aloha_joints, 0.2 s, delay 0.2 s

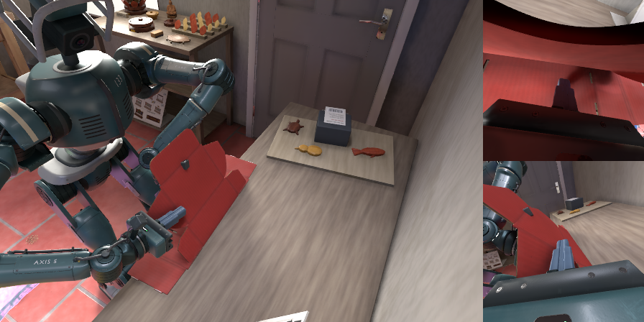R joints 66 63 -84 105 -10 39 -101, 452 -107 106, 14 98 -12, 99 -14 0, 0. L joints 102 2 -124 117 -147 81 -48, 444 -36 18, 80 -11 -59, -9 -99 7, 0. Torso joints 284. Base. Camera 843 -484 742, -37 65 -66, 86 51 2
[1.777, 0.027, -2.156, 2.040, -2.557, 1.410, -0.844, 0.00, 1.151, 1.101, -1.463, 1.833, -0.182, 0.676, -1.754, 0.00, 0.284, 0.000, 0.000, 0.000]

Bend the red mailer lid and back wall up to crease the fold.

[1.766, 0.030, -2.163, 2.030, -2.541, 1.385, -0.855, 0.00, 1.227, 0.902, -1.440, 1.488, -0.216, 0.839, -1.673, 0.00, 0.283, 0.000, 0.000, 0.000]
